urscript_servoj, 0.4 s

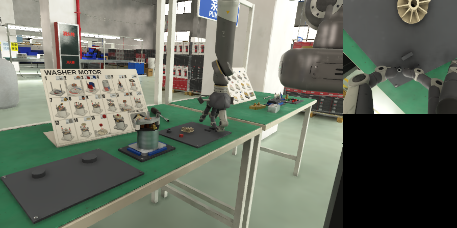R joints 34 54 -13 114 36 19 -32, 379 -328 11, 0 0 -100, 58 -81 0, 12, tips 0 -19 158, 30 125 157, 0 17 160, -30 125 157. Torso joints 880. Base. Camera 184 688 328, 37 -90 -24, -92 -39 5
servoj([0.5941, 0.9381, -0.2284, 1.9979, 0.6226, 0.3288, -0.5516])
rq_move(235)
set_thumb([0.000, -0.019, 0.158])
set_index([0.030, 0.125, 0.157])
set_middle([0.000, 0.017, 0.160])
set_ring([-0.030, 0.125, 0.157])
set_torso([0.880])
set_base([0.000, 0.000, 0.0000])

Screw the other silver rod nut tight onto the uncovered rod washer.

servoj([0.5962, 0.9392, -0.2260, 1.9977, 0.6248, 0.3250, -0.5522])
rq_move(254)
set_thumb([0.000, -0.013, 0.158])
set_middle([0.000, 0.010, 0.160])
set_base([0.000, 0.000, 0.0004])
